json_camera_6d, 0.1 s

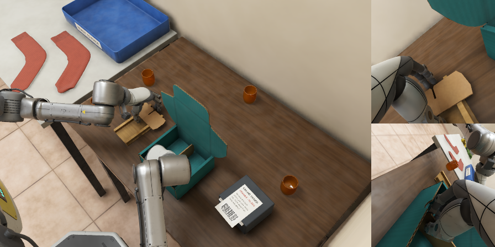R -61 139 1097, 28 31 91, -75 -52 41, 6, tips 17 40 134, 26 62 135, 7 62 135, -11 44 70. L -137 -36 1260, 9 55 83, -75 59 -31, 69, tips 12 -8 134, 26 -93 136, 7 -94 136, -11 -44 71. Base. Camera 1022, -7 -57 -82
{"right": {"position": [-0.061, 0.139, 1.097], "rotation": [-0.595, 0.799, -0.086, -0.752, -0.516, 0.410], "gripper": 0.006, "thumb": [0.017, 0.040, 0.134], "index": [0.026, 0.062, 0.135], "middle": [0.007, 0.062, 0.135], "ring": [-0.011, 0.044, 0.070]}, "left": {"position": [-0.137, -0.036, 1.260], "rotation": [0.657, 0.591, -0.468, -0.748, 0.587, -0.309], "gripper": 0.069, "thumb": [0.012, -0.008, 0.134], "index": [0.026, -0.093, 0.136], "middle": [0.007, -0.094, 0.136], "ring": [-0.011, -0.044, 0.071]}, "base": [0.000, 0.000, 0.000]}

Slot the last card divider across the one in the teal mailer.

{"right": {"position": [-0.061, 0.139, 1.097], "rotation": [-0.595, 0.799, -0.086, -0.752, -0.516, 0.410], "gripper": 0.010, "thumb": [0.016, 0.037, 0.134], "index": [0.026, 0.065, 0.135], "middle": [0.007, 0.065, 0.135], "ring": [-0.011, 0.044, 0.071]}, "left": {"position": [-0.137, -0.036, 1.260], "rotation": [0.657, 0.591, -0.468, -0.748, 0.587, -0.309], "gripper": 0.065, "thumb": [0.012, -0.010, 0.134], "index": [0.026, -0.090, 0.136], "middle": [0.007, -0.090, 0.136], "ring": [-0.011, -0.044, 0.071]}, "base": [0.000, 0.000, 0.000]}
